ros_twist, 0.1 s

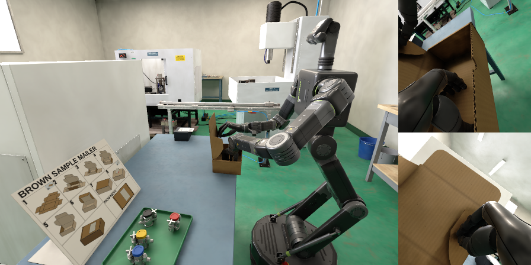R 490 -58 951, 76 15 -63, 62 12 78, 0, tips 14 42 123, 21 51 125, 4 50 125, -12 51 121, -27 53 109. L 409 58 817, 0 -1 -100, -34 94 -1, 72, tips 15 -2 124, 21 -88 125, 4 -91 125, -13 -92 122, -27 -92 108. Base. Camera 385 1133 1409, 18 -92 -34, -98 -19 -2

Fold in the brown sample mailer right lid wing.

right_twist: {linear: {x: 0.071, y: 0.018, z: -0.012}, angular: {x: 0.04, y: -0.14, z: 0.08}}
right_gripper: {position: 0.000}
right_thumb: {thumb_x: 0.000, thumb_y: 0.000, thumb_z: 0.000}
right_index: {index_x: 0.000, index_y: 0.000, index_z: 0.000}
right_middle: {middle_x: 0.000, middle_y: 0.000, middle_z: 0.000}
right_ring: {ring_x: 0.000, ring_y: 0.000, ring_z: 0.000}
right_little: {little_x: 0.000, little_y: 0.000, little_z: 0.000}
left_twist: {linear: {x: 0.000, y: 0.000, z: 0.000}, angular: {x: 0.00, y: 0.00, z: 0.00}}
left_gripper: {position: 0.070}
left_thumb: {thumb_x: 0.000, thumb_y: 0.000, thumb_z: 0.000}
left_index: {index_x: 0.000, index_y: 0.000, index_z: 0.000}
left_middle: {middle_x: 0.000, middle_y: 0.000, middle_z: 0.000}
left_ring: {ring_x: 0.000, ring_y: 0.000, ring_z: 0.000}
left_little: {little_x: 0.000, little_y: 0.000, little_z: 0.000}
cmd_vel: {linear: {x: 0.000, y: 0.000}, angular: {z: 0.00}}
